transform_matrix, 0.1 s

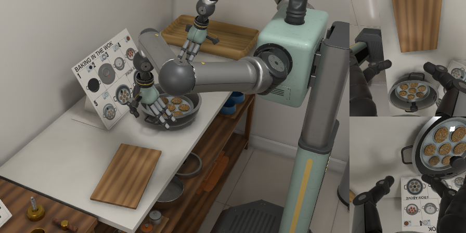R 477 -112 238, 21 0 -98, -1 100 0, 52, tips 0 -36 145, 23 103 129, 0 34 147, -23 102 129. L 450 339 205, 0 1 -100, 100 1 0, 57, tips 0 38 135, 23 -100 131, 0 -37 137, -23 -101 131. Base. Camera -202 1440 1150, 35 -72 -59, -89 -45 1
right matrix: -0.977 -0.010 0.212 0.477 -0.009 1.000 0.003 -0.112 -0.212 0.001 -0.977 0.238; gripper: 0.052; thumb: 0.000 -0.036 0.145; index: 0.023 0.103 0.129; middle: 0.000 0.034 0.147; ring: -0.023 0.102 0.129
left matrix: -0.011 1.000 0.000 0.450 1.000 0.011 0.005 0.339 0.005 0.000 -1.000 0.205; gripper: 0.057; thumb: 0.000 0.038 0.135; index: 0.023 -0.100 0.131; middle: 0.000 -0.037 0.137; ring: -0.023 -0.101 0.131
base: 0.000 0.000 0.000

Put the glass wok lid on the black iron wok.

right matrix: -0.979 -0.010 0.204 0.477 -0.010 1.000 -0.001 -0.116 -0.204 -0.003 -0.979 0.239; middle: 0.000 0.035 0.147
left matrix: -0.011 1.000 0.000 0.451 1.000 0.011 0.006 0.339 0.006 0.000 -1.000 0.204; gripper: 0.058; index: 0.023 -0.104 0.128; middle: 0.000 -0.037 0.136; ring: -0.023 -0.103 0.129
